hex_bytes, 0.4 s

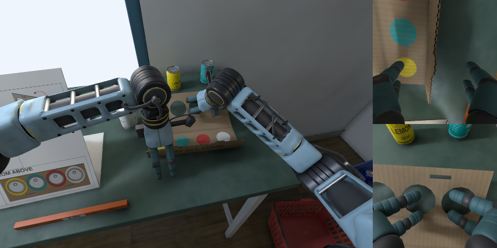R 64 436 479, -12 80 59, 98 -1 21, 39, tips 19 -27 111, 19 28 112, -19 28 112, -19 -27 111. L -66 436 279, 2 100 -4, 23 -4 -97, 103, tips 18 60 131, 19 -59 131, -19 -71 128, -19 60 131. Base. Head -12 48. Camera 470, 0 74 67, 100 0 0

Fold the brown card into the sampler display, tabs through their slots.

98A82376C84D7B935EA908008008008008008008007EE7FA80080080086B80C5BC92192C4BC1228008008008007ED80080081A80D800800800800800800800800
